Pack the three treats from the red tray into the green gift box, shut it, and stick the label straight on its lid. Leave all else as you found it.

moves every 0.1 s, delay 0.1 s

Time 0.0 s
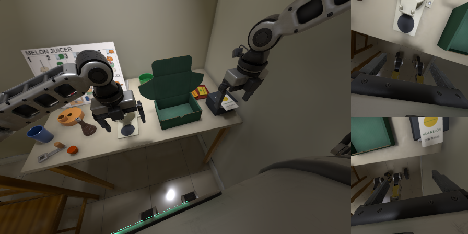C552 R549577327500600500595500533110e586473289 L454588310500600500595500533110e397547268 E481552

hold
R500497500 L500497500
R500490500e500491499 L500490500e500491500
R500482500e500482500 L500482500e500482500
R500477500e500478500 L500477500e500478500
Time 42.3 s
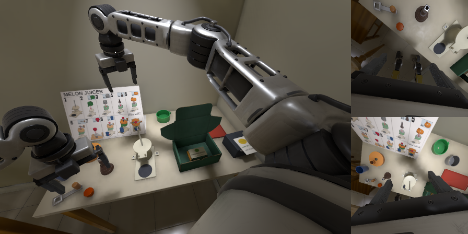C540 R444554363490598515575497567092e517513333 L431593289500600500579500562110e391552231 E462540

B490501420
B490501421
R500500500 B491500423
B491500425
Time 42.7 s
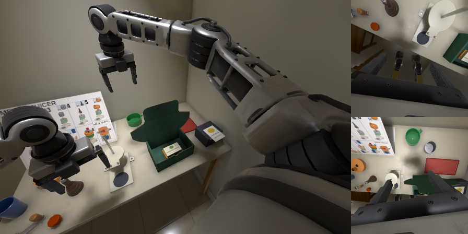C540 R444554363490598515575497567092e517513333 L431593289500600500579500562110e391552231 E462540

B491501428
B491501433
B492500439
B493500445
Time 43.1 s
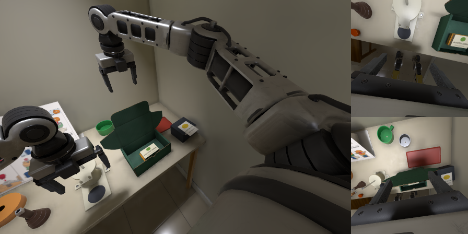C540 R444554364490598515574497567092e517513333 L431593289500600500579500562110e391552231 E462540

B494501451
R499500499 B495501459
B496500467
B497500476
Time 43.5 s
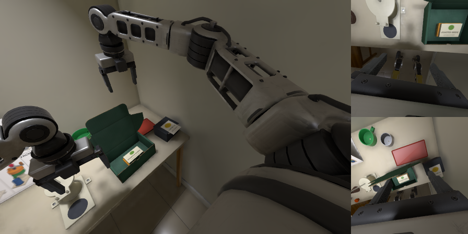C540 R444554363490598515575497567092e517513333 L431593289500600500579500562110e391552231 E462540

R499500500 L500500500 B498500485
L499500499 B499500494
hold
R499500500
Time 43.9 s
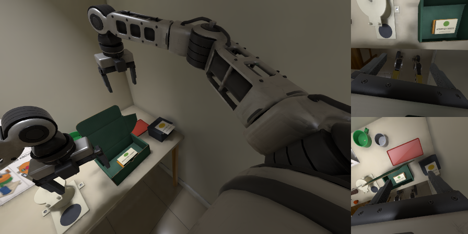C540 R444554363490598515574497567092e517513332 L431593289500600500579500562110e390552231 E462540

hold
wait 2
R499499500500499500500
R498498501501496500500
R496496503502492500500e497505500
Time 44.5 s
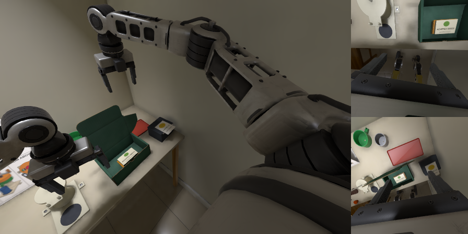C540 R443554363490598515574497568092e516513332 L431593289500600500579500562110e390552231 E462540

R494494505503488501500e495509501
R493494506503485501500e495509500
R493494508504482500500e494511499
R494494510505480499500e492514499
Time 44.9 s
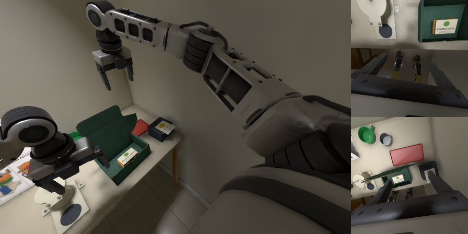C540 R441551366486598517559494581092e514517332 L431592289500600500579500562110e390552231 E462540

R496496512505479499500e490515500
R499499513504478498500e492518498
R503504514503477497500e492518498
R506509514502477497500e492518499
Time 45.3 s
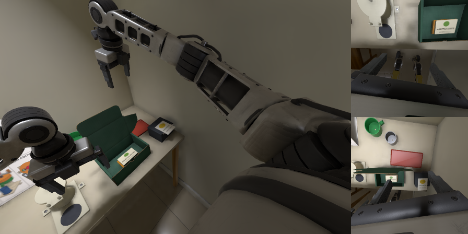C540 R440550371482597518529488595092e509524331 L431593289500600500579500562110e390552231 E462540

R509513513500478496500e493518497
R512519511499479496500e494519498 Le500500500
R514522509498481496500e495518498 Le500501500
R514524507497482496500e495518497
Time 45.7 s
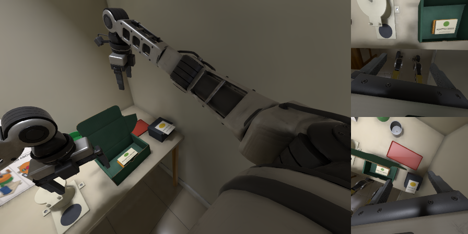C540 R444558376483598511496488599092e507533331 L431593289500600500579500562110e390552231 E462540

R513524504496484496500e495514497
R513523502496486496500e498513497
R511520500496488497500e497510498
R508516499497491498500e497508499
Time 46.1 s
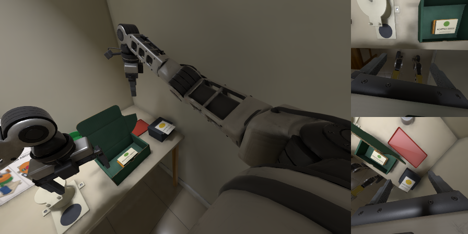C540 R450568378487599501472495596092e505538329 L431593289500600500579500562110e390552231 E462540

R505510499498495499500e499505500
R502504500e499502500
hold
R500500500500500500500
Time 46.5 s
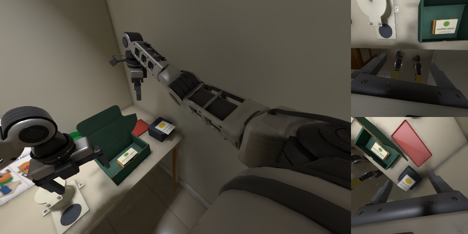C540 R452572378488599497466498594092e505540329 L431593289500600500579500562110e390552230 E462540

hold
R500500500
R498503498500498500500 L496500503500503500500
R495509496500496500482 L491499507501508500500
R491520492500492499500 L486499511502513500500
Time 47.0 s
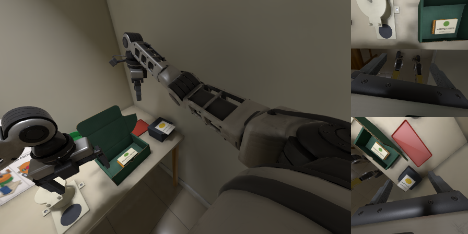C540 R451573377488599497464498593091e505541329 L429593290500600500581500559110e390551231 E462540

R488530487500488499480 L482499514502516501490
R488533486499485499500 L479499516502517501500
R489530488499484499500 L479499516502518500477
R490525490500486500500 L479499516502518500500
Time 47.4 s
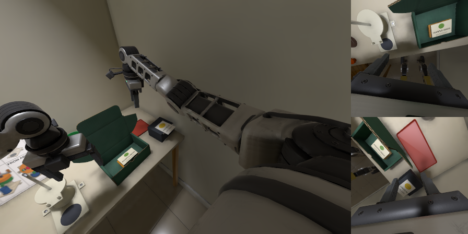C540 R447585372491599494447500584057e502547326 L421592296500600503593499537087e390549231 E462540

R493519493500490500500 L478500517502518501488
R497511496500495500500 L480500517502518501500
R499504499500498500500 L483500516503518500492
L485500514503518500500
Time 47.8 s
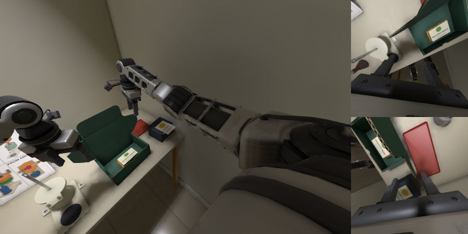C540 R444592369492599493436500577057e501549325 L412592303501600506599498511065e390547232 E462540

L486500512502518501495
L487500511502518501500
L488500511502518501500
L489500509502516500500
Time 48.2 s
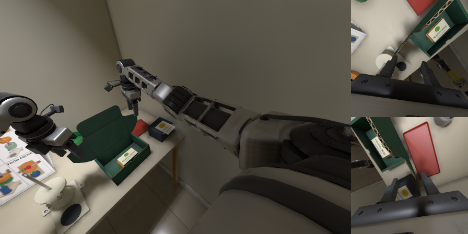C540 R444592369492599493436500577057e501549325 L406592309502600509598499483060e391546234 E462540

L491500508502513500500
L494500506502509501500
hold
hold
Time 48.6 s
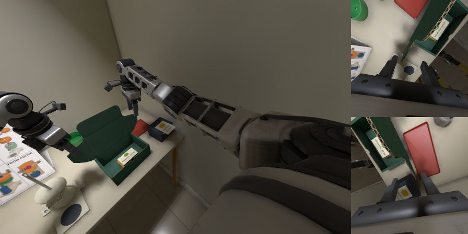C540 R444592369492599493436500577057e501549325 L403592312504599511594500466060e391546235 E462540

R500501500 L500501499
R500505499 L500505500
R500510499 L501510501
R499515499 L501515502
